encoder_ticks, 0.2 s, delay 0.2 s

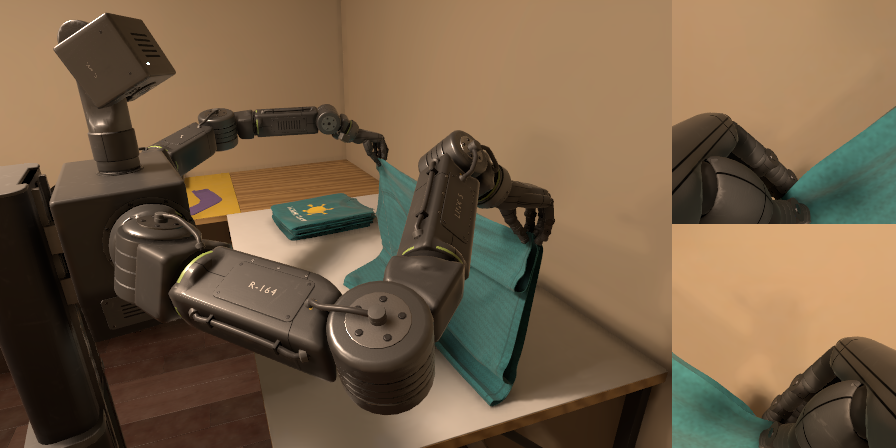R joints 77 63 -57 107 46 -75 51, 605 -326 322, 33 -6 -94, 92 -19 34, 0, tips 12 32 105, 18 44 106, 6 45 106, -11 39 103, -23 40 92. L joints 107 45 -108 66 91 -33 15, 732 296 302, 33 -7 -94, -92 18 -34, 0, tips 14 -32 105, 18 -45 106, 7 -44 106, -10 -39 102, -23 -40 92. Torso joints 731. Base. Camera 57 -748 601, 41 83 -37, 89 -46 -5
2920,2760,1397,3267,2568,1192,2632,0,12,32,105,18,44,106,6,45,106,-11,39,103,-23,40,92,3264,2562,823,2804,3081,1668,2221,0,14,-32,105,18,-45,106,7,-44,106,-10,-39,102,-23,-40,92,731,0,0,2048

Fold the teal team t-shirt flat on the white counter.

2916,2753,1395,3252,2557,1205,2629,0,17,67,86,15,25,97,4,33,100,-11,39,102,-24,41,92,3254,2551,825,2788,3079,1679,2215,0,17,-66,87,16,-26,97,4,-33,101,-10,-38,102,-23,-40,92,731,0,0,2048
